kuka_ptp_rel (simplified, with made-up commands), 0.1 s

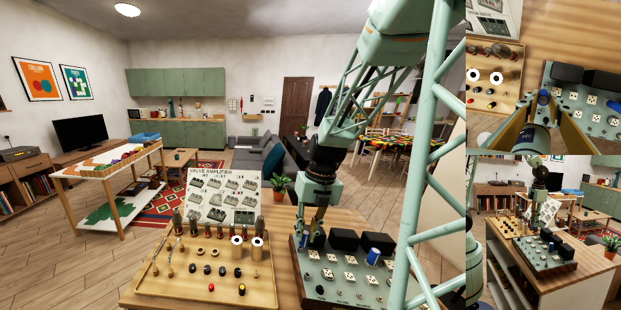R joints 28 9 133 3 38 -9, 453 -215 1054, 2 3 -100, -37 -93 -4, 28. Torso joints 75. Base. Head -17 20. Camera 69 184 1545, 90 -27 -34, -29 -96 0

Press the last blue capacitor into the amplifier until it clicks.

PTP_REL {A1 2.79, A2 0.41, A3 -0.33, A4 -0.25, A5 0.06, A6 -1.75}
GRIP(0.2)
